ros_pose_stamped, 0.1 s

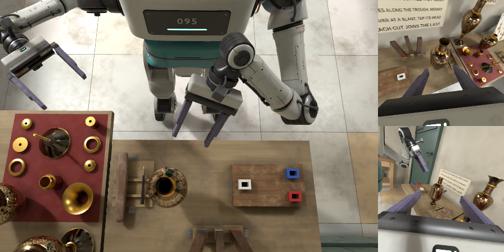R 266 -357 316, 67 73 -10, 74 -66 15, 128. L 401 15 324, 55 -35 -76, -25 -93 26, 80. Base. Camera 552 12 1007, -25 -1 -97, -1 100 0
right_pose: {position: {x: 0.2656, y: -0.3572, z: 0.3163}, orientation: {x: -0.655, y: -0.350, z: -0.632, w: 0.223}}
right_gripper: {position: 0.1280}
left_pose: {position: {x: 0.4009, y: 0.0154, z: 0.3238}, orientation: {x: 0.934, y: -0.078, z: 0.309, w: 0.164}}
left_gripper: {position: 0.0802}
base: {forward: 0.0000, left: 0.0000, turn_left: 0.000}

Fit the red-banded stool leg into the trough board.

right_pose: {position: {x: 0.2656, y: -0.3570, z: 0.3157}, orientation: {x: -0.655, y: -0.350, z: -0.632, w: 0.223}}
left_pose: {position: {x: 0.4078, y: 0.0285, z: 0.3110}, orientation: {x: 0.947, y: 0.036, z: 0.299, w: 0.109}}
base: {forward: -0.0001, left: 0.0000, turn_left: 0.000}
